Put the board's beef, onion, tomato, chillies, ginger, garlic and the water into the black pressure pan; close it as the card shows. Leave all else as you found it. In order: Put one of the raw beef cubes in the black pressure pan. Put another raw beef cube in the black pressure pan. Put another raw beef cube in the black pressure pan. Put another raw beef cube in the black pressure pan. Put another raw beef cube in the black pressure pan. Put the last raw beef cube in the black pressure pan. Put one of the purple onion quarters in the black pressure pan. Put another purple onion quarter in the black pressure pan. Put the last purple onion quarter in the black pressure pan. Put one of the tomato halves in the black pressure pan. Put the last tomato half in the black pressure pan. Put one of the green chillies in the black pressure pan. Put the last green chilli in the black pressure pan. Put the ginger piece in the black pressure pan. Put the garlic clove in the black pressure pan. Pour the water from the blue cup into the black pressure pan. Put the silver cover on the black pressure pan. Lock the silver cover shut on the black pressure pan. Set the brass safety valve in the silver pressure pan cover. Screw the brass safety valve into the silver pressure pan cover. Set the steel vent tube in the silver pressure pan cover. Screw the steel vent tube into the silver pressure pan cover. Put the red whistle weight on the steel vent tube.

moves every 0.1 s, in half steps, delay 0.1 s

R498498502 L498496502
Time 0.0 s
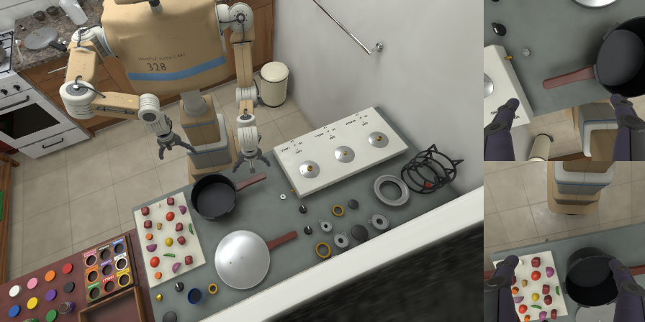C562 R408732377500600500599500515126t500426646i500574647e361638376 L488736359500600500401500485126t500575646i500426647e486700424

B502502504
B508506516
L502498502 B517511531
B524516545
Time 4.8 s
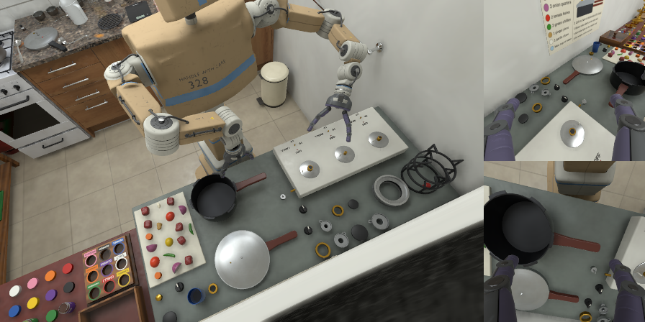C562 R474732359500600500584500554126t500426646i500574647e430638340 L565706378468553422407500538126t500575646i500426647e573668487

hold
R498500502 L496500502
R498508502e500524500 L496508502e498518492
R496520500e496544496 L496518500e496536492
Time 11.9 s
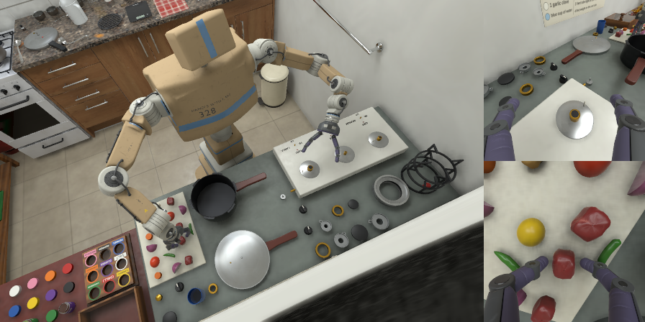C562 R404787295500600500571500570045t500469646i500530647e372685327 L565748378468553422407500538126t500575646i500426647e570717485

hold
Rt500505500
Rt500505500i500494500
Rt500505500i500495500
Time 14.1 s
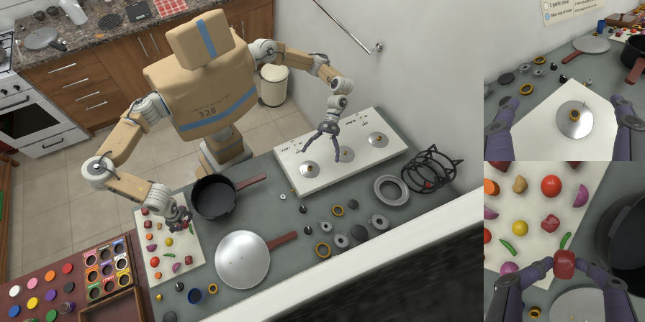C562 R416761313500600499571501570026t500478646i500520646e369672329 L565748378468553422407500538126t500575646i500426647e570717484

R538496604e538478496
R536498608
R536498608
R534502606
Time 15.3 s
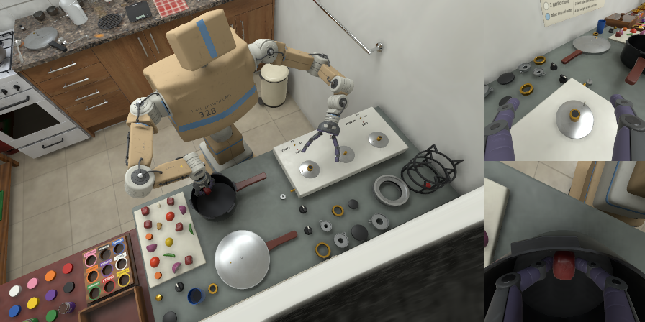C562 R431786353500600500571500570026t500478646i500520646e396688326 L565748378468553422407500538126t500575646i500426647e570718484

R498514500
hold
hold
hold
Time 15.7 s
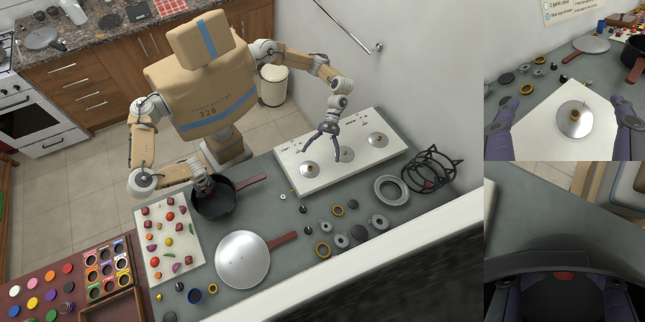C562 R431789353500600500571500570026t500478646i500520646e395690326 L565748378468553422407500538126t500575646i500426647e570718484

hold
hold
R496498500
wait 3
Rt500504499i500494498
Rt500499500i500499500
Rt500498500i500502500
Rt500496500i500504500
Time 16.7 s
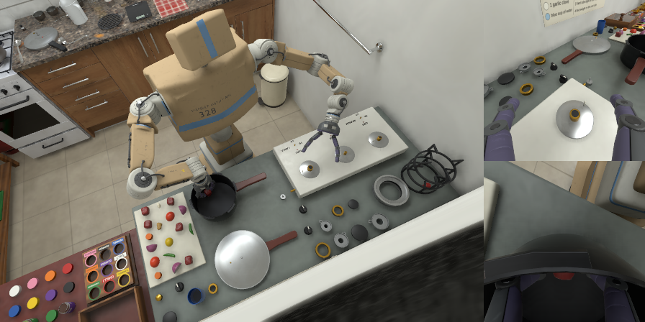C562 R431789353500600500571500570029t500476646i500522647e395690326 L565748378468553422407500538126t500575646i500426647e570718484

Rt500496500i500504500
Rt500498500i500504500
Rt500499500i500503500
hold
R498490500t500499500
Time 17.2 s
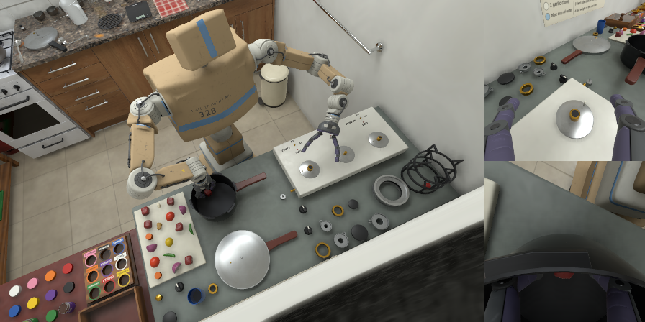C562 R431789353500600500571500570037t500473646i500526647e395690326 L565748378468553422407500538126t500575646i500426647e570718484

R498478500i500501500
R498458500
R498434502
R496412498500498500500
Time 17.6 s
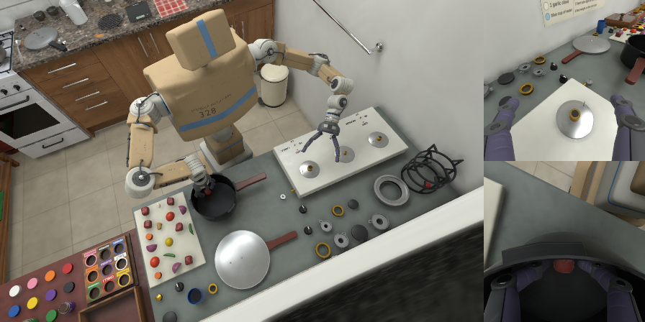C562 R431782353500600500571500570039t500472646i500527647e394684325 L565748378468553422407500538126t500575646i500426647e570718484

R492400494500496500500
R478414474500488502500t500492500i500508500e454432506
R458446446500474502500e424458508
R442476424502464500500e402488512
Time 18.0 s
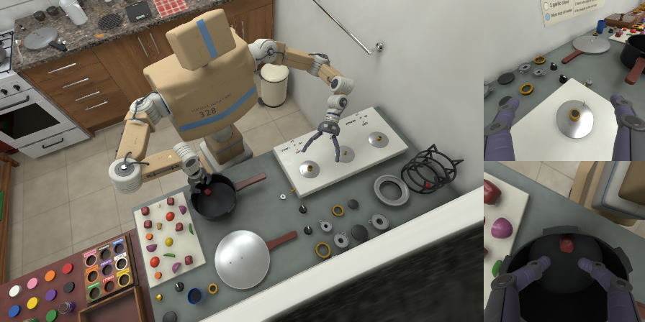C562 R428764349500600499566500575046t500468646i500530647e383671327 L565748378468553422407500538126t500575646i500426647e570717484

R436492416502460500500e404504514
R436498416500460500500e426508518
R438498416498458500500
R436498418498458502500
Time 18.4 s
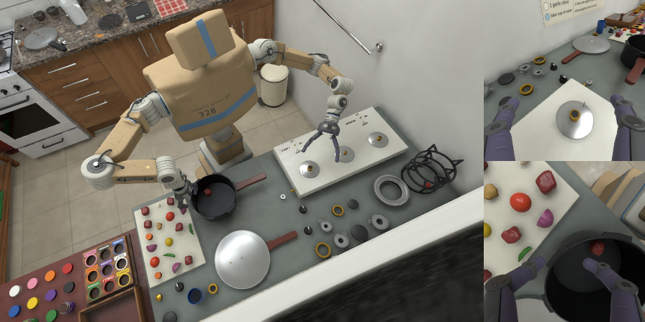C562 R415762331501600501542499591054t500464646i500535647e364672330 L565748378468553422407500538126t500575646i500426647e570718484

R436498416498458502500
R444510424498458500500
R454530440498458500500
R470538462498464502500
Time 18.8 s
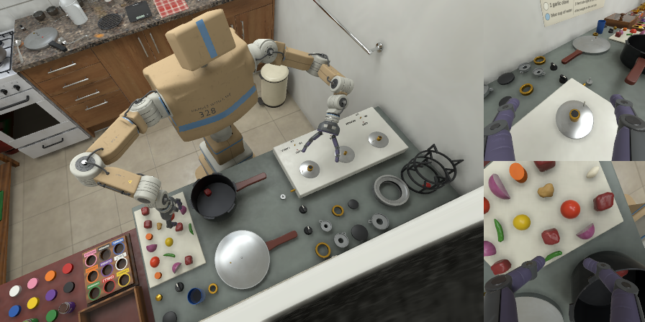C562 R402764314501600501512498599054t500464646i500535647e357675333 L565748378468553422407500538126t500575646i500426647e570718484

R488534484496476502500
R496522498496488500500
R500508502
R500500502
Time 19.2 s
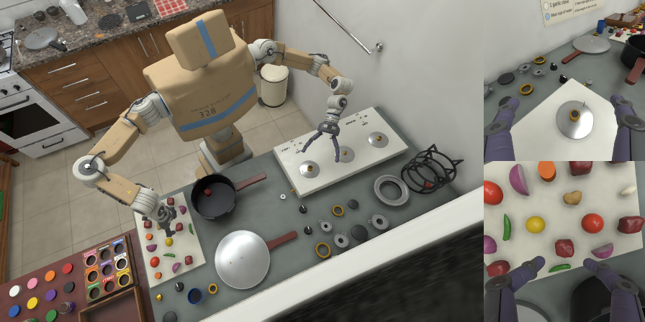C562 R399771310500600500497500600054t500464646i500535647e357677332 L565748378468553422407500538126t500575646i500426647e570718484

hold
R500498502500500500500
R500502502500498500500
R498510502500494500500
R498526504500490500500
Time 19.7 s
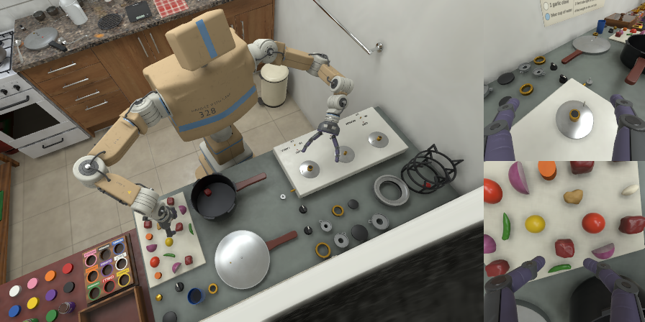C562 R400772310500600500495500600054t500464646i500535647e357678332 L565748378468553422407500538126t500575646i500426647e570718484

R500544504500488500500
R500550502500488500500
R498548502
R498538502
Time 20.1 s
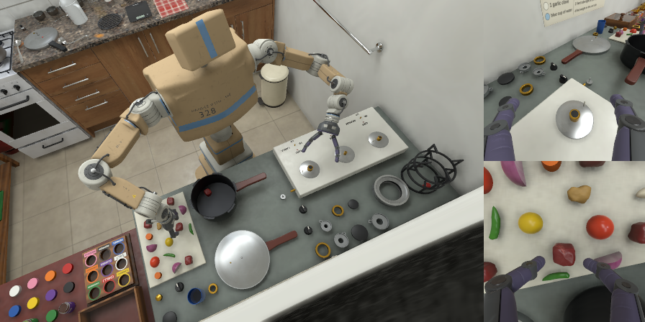C562 R400782310500600501487499599054t500464646i500535647e360683331 L565748378468553422407500538126t500575646i500426647e570718484

R498526502
R500514502
R500504502
hold
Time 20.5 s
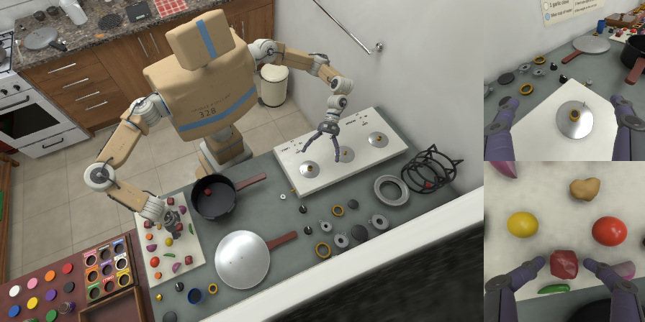C562 R399787310500600501487499599054t500464646i500535647e361685330 L565748378468553422407500538126t500575646i500426647e570718484

hold
Rt500505500i500495500
hold
Rt500505500i500495500
Rt500505500i500495500
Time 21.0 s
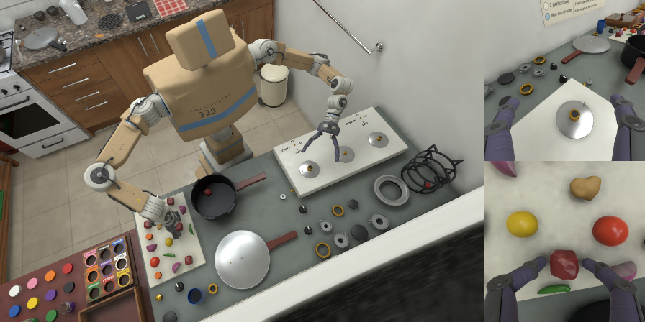C562 R400787310500600501487499599047t500468646i500531647e361685330 L565748378468553422407500538126t500575646i500426647e570718484

Rt500505500i500495500
Rt500505500i500495500
Rt500505500i500495500
Rt500505500i500495500
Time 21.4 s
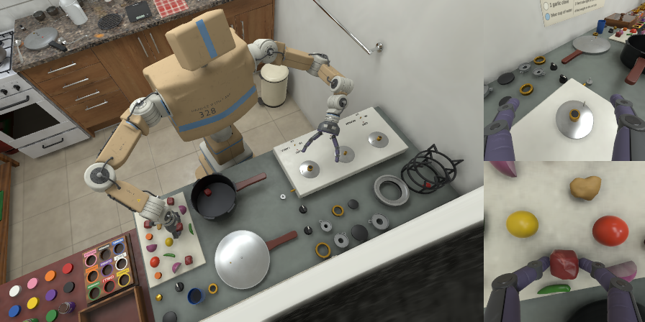C562 R400787310500600500487499599036t500474646i500526647e361685330 L565748378468553422407500538126t500575646i500426647e570718484

Rt500502499i500496499
Rt500505498i500491497
Rt500508497i500487495
Ri500487496
Rt500509498
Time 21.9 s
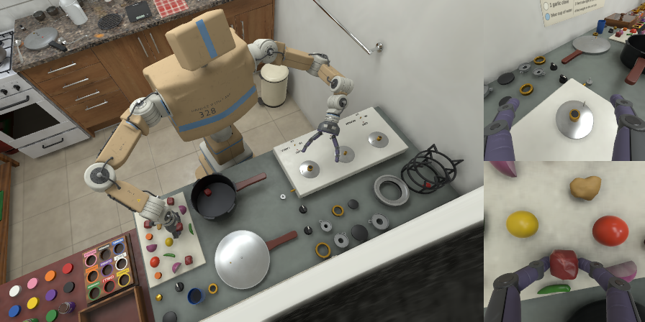C562 R400787310500600501487499599032t500475646i500524646e361685330 L565748378468553422407500538126t500575646i500426647e570718484

hold
hold
R498486502
R498470502
R502446504
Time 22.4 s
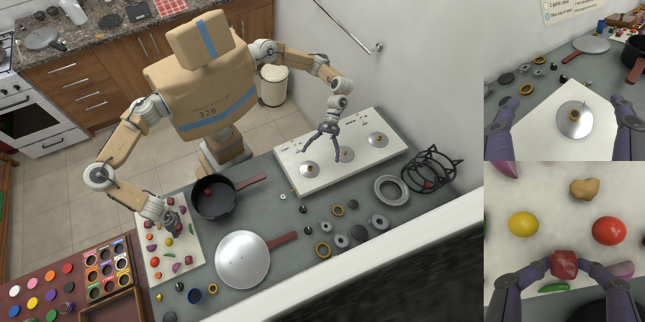C562 R399784310500600500487500599032t500476646i500524646e360683331 L565748378468553422407500538126t500575646i500426647e570718484

R506426508
R520412516500498500500
R536412528500496500500
R554430540500496502500
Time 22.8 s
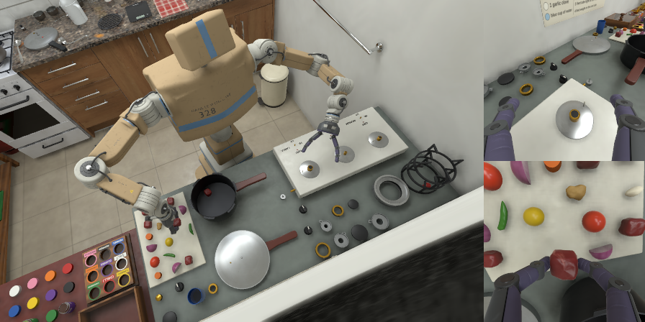C562 R404768313501600500486500599032t500476646i500524646e358676332 L565748378468553422407500538126t500575646i500426647e570718484

R570448550500496502500e554462484
R582472556502494500500e572460482
R584488556502494500500
R586496556502494500500
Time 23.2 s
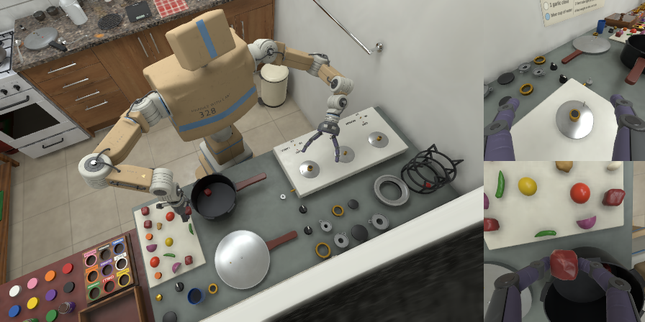C562 R421761324500600499482501598032t500476646i500524646e372669329 L565748378468553422407500538126t500575646i500426647e571718484

R586498556
R588498556500496498500
R588498556500494498500
R588498556500494498500
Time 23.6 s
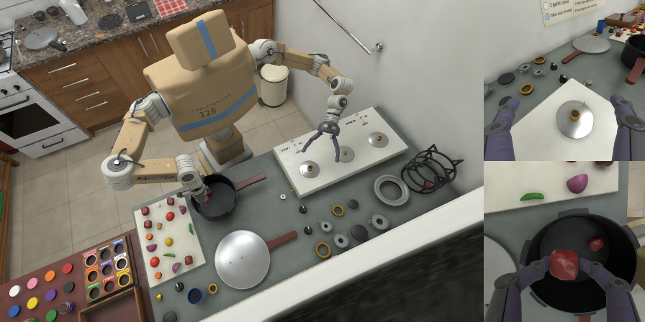C562 R440761336500600499478500598032t500476646i500524646e393669327 L565748378468553422407500538126t500575646i500426647e571718484

R580504552500496500500e596500514
R566530544500496500500
R550560534
R528582518
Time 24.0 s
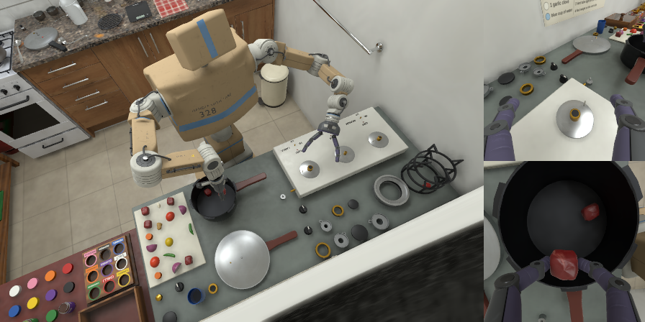C562 R456768346499600499476500597032t500476646i500524646e412673330 L565748378468553422407500538126t500575646i500426647e570718484

R506588504
R496578498
R494558498
R496542500500498498500
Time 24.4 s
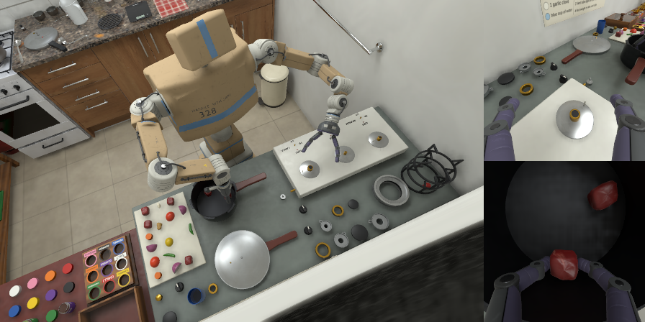C562 R457785346499600500476500597032t500476646i500524646e415685330 L565748378468553422407500538126t500575646i500426647e570718484

R496526502
R496510500
hold
R496498500
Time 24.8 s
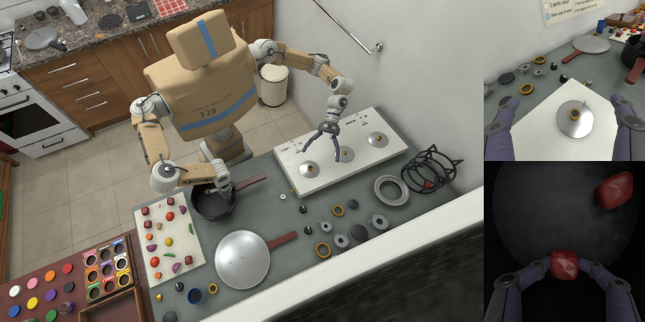C562 R457789346500600500475500597032t500476646i500524646e415688330 L565748378468553422407500538126t500575646i500426647e571718485

hold
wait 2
Rt500504499i500494499
Rt500499500i500499500
Rt500498500i500502500
